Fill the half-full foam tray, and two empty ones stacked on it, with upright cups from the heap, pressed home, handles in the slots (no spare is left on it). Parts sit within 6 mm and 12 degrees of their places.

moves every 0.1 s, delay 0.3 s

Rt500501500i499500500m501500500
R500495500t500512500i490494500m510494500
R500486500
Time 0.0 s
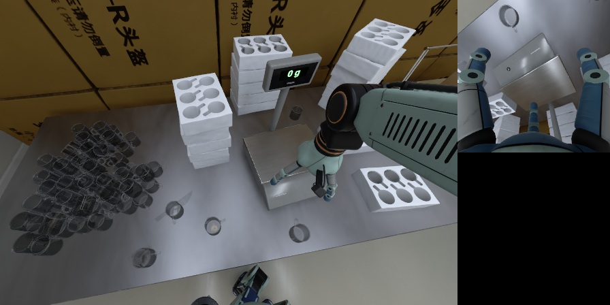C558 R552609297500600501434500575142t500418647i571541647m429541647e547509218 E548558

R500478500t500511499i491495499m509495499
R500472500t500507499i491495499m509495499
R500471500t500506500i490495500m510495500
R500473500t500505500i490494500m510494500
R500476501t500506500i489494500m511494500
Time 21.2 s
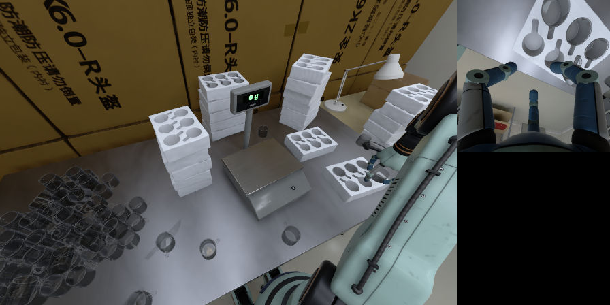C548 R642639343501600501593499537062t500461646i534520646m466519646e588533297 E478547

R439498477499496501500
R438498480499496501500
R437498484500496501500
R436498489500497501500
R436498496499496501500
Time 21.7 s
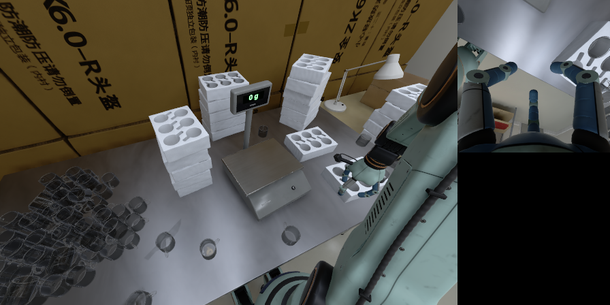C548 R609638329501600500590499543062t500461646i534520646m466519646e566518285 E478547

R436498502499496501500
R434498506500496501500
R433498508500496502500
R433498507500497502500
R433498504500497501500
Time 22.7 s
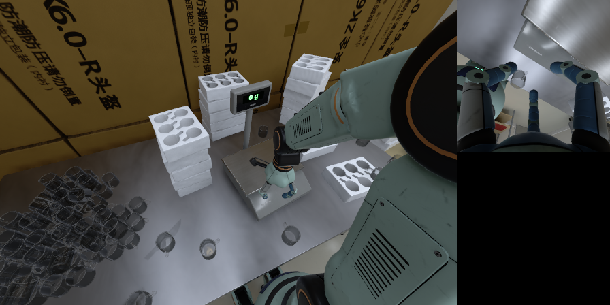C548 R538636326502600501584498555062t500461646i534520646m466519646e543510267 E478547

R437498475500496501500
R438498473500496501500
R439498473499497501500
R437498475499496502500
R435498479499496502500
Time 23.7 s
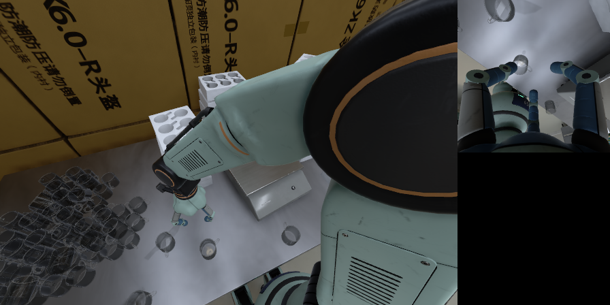C548 R470634303501600500575499566062t500461646i534520646m466519646e528514270 E478547

R433499505500496501500
R432499507500497501500
R433499508500497501500
R439500508500497501500
R443500508500497501500
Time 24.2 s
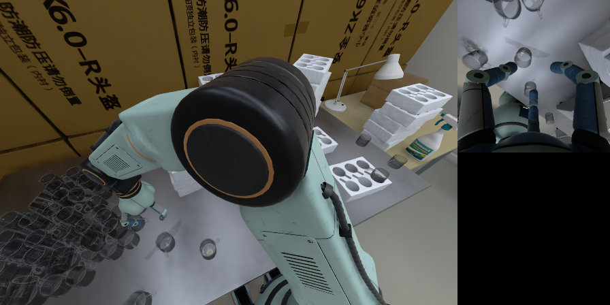C548 R433633304501600500571499571062t500461646i534520646m466519646e505525276 E478547

R452500508500497501500
R459500507
R468500506501498502500
R476500505
R487500503
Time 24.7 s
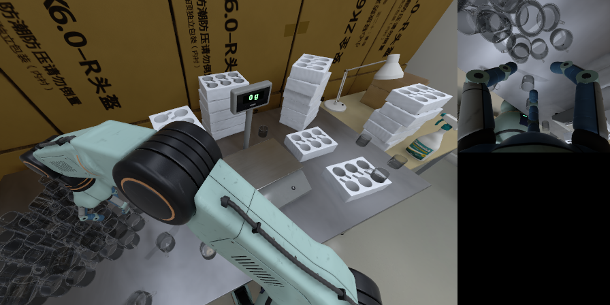C548 R404632308501600499567500574062t500461646i534520646m466519646e483545280 E478547

R496500501500500500500
hold
hold
hold
B500505500
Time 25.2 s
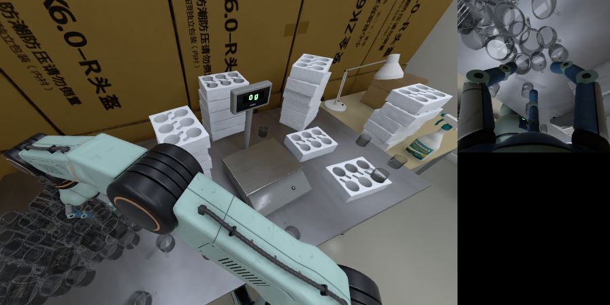C548 R395632310500600500566500575062t500461646i534520646m466519646e475555280 E478547

B500512500
B501519500
B501526499
B501530499
B501531499
B501530500
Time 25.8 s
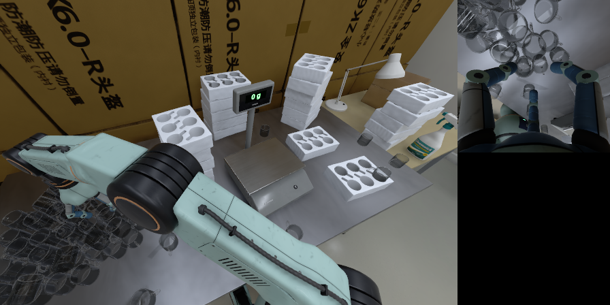C548 R395632310500600500566500575062t500461646i534520646m466519646e475555280 E478547

B501526500
B501520499
B500513499
hold
hold
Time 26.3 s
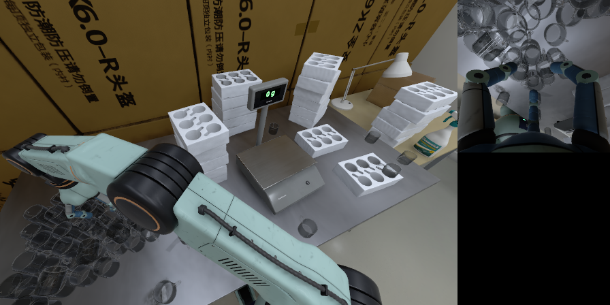C548 R395632310500600500566500575062t500461646i534520646m466519646e476555281 E478547

hold
hold
hold
hold
R500500500
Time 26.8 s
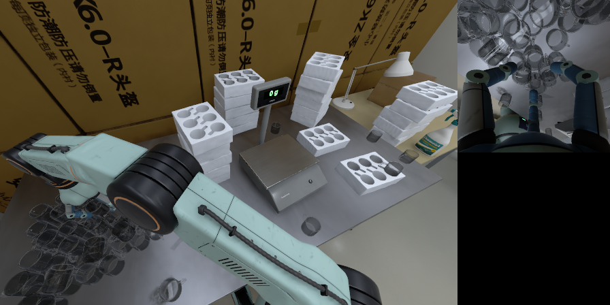C548 R395632310500600500566500575062t500461646i534520646m466519646e475555280 E478547

hold
hold
R500510500500496500500
R500520500500492500500
R500527500500490500500
R500529500500490500500
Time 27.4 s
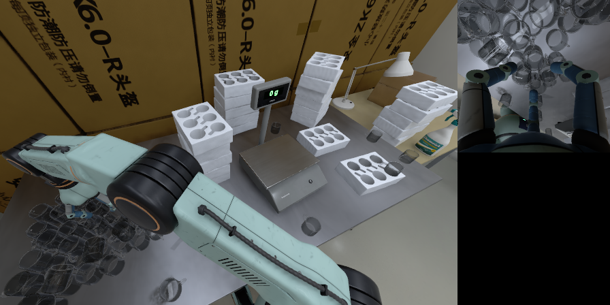C548 R395632310500600500565500576062t500461646i534520646m466519646e475555280 E478547

R500528500500493500500
R500522499
R501517499
R500511500
R500506500
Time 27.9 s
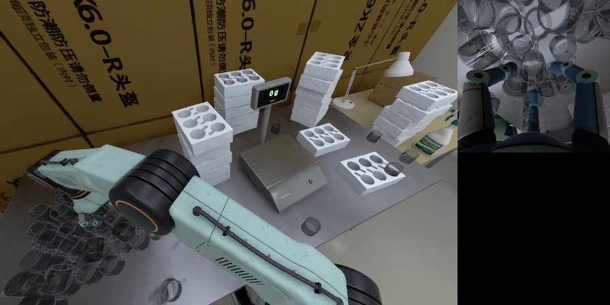C548 R395646310500600500553500585062t500461646i534520646m466519646e473560281 E478547

hold
hold
hold
Rt500504500i496498500m504498500
hold
Rt500504500m504498500
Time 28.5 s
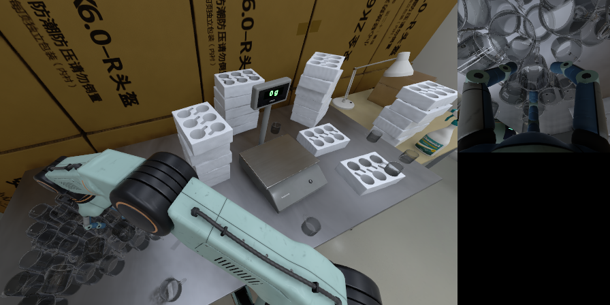C548 R395651310500600500553500585062t500461646i534520646m466519646e472561282 E478547

Rt500504500i496498500m504498500
Rt500499500i496498500m500501500
Rt500502500i498498500m503498500
Rt500506499i494496498m508495498
Rt500510498i490494497m513492496
R500494500t500510497i488493496m513492495
R500483500
R500470500m512493496
R501460500
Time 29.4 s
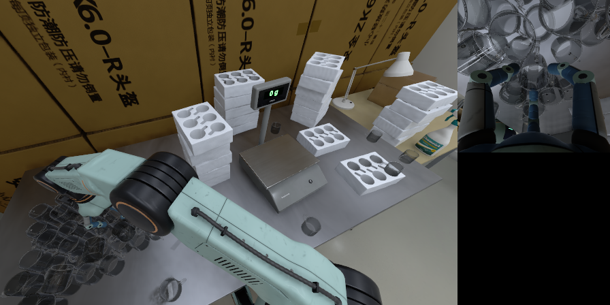C548 R395651310500600500553500585053t500465647i530517646m470517647e472561282 E478547

R511457498500501500500
R529462495500502500500
R546473493500503500500
R558485491500503499500
R562495491499504499500
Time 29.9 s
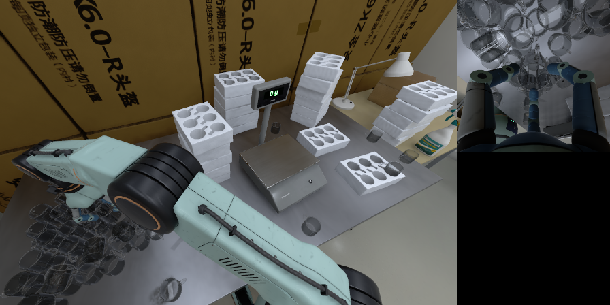C548 R397634310500600500554500584052t500466646i530517646m470517646e477553280 E478547

R564498492499504499500
R565499494500504499500
R566499495500504499500
R564500495499504499500
R564500497499504499500
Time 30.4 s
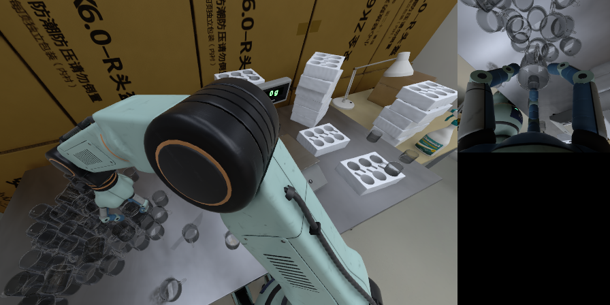C548 R427627305499600500559500581052t500466646i530517646m470517646e500528276 E478547

R566500500500504499500
R566500503500505499500
R564500508500505499500
R564500514500504499500
R561500520500504499500
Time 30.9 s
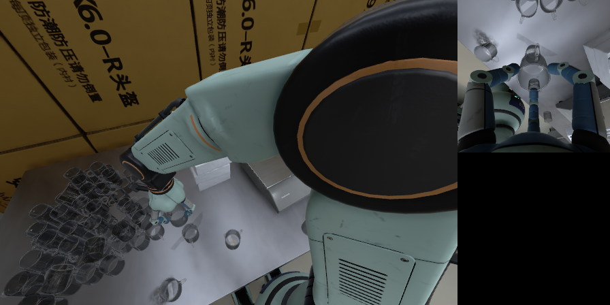C548 R463627303499600500565500576052t500466646i530517646m470517646e526514270 E478547

R559500524500505498500i488495496m511492496
R560500528500505498500
R559500530500504499500
R559501528500503499500
R560500525500503498500
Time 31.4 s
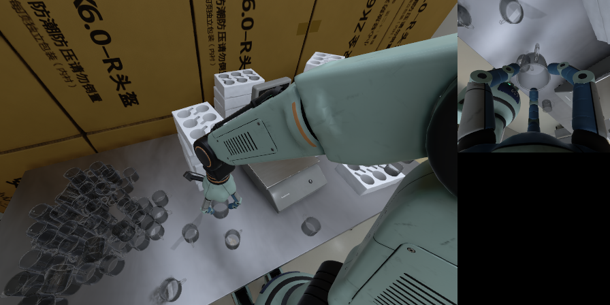C548 R496627311499600500571501571052t500466646i530517646m470517646e542509262 E478547

R563500521501504498500
R564500516501504499500
R565500510500504499500
R566501506500504498500
R565501502500503498500
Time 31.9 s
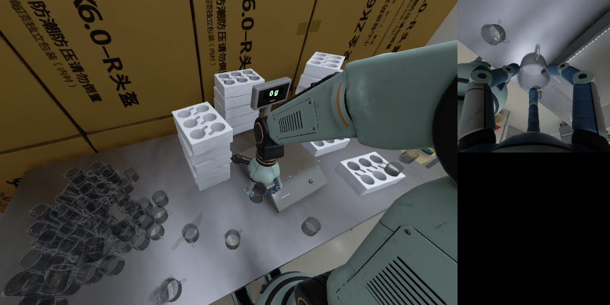C548 R529627325499600500576501565052t500466646i529517646m470517646e544509260 E478547

R566500498500503498500
R567500496500504499500
R565501495500504499500
R567501499500505498500i489493496
R567500504500505498500
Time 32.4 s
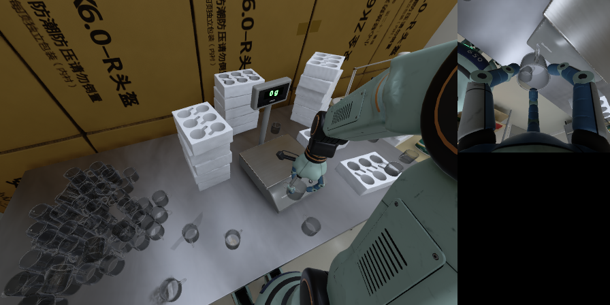C548 R565627327499600500580501560052t500466646i529517646m470517646e545510263 E478547

R566501510500504499500
R566501516500504499500
R565501521500505498500
R563501524500505498500
R562502526500504499500
